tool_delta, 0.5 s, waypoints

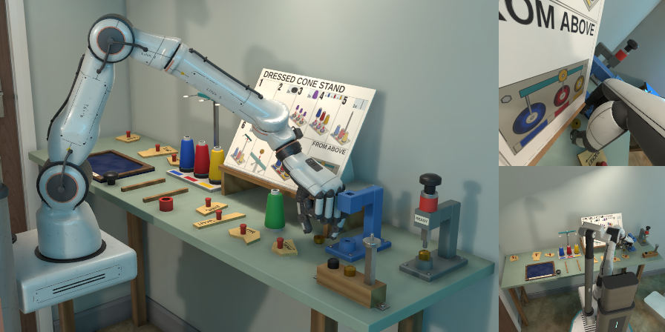R 173 653 1593, -1 100 -1, 84 0 -54, 26, tips 21 33 176, 21 100 178, 9 61 106, -14 57 94, -30 55 85. Base. Camera 1490, 0 30 96, 100 0 0

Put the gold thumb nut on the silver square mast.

R500499520500500500501t500500500i500500500m500500500r500500500l500500500
